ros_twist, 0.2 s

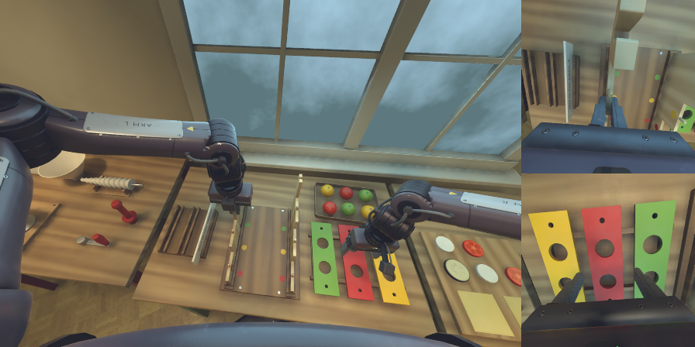R 349 -309 81, 0 0 -100, 10 99 0, 88. L 447 77 175, 4 -1 -100, -11 -99 0, 9. Base. Head 0 50. Camera 134 -2 726, 64 0 -77, 0 -100 0

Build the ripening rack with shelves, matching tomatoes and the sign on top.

right_twist: {linear: {x: 0.000, y: 0.000, z: 0.000}, angular: {x: 0.00, y: 0.00, z: 0.00}}
right_gripper: {position: 0.088}
left_twist: {linear: {x: -0.008, y: -0.001, z: -0.035}, angular: {x: 0.00, y: 0.00, z: 0.00}}
left_gripper: {position: 0.000}
cmd_vel: {linear: {x: 0.000, y: 0.000}, angular: {z: 0.00}}
head: {pan: 0.00, tilt: 0.00}
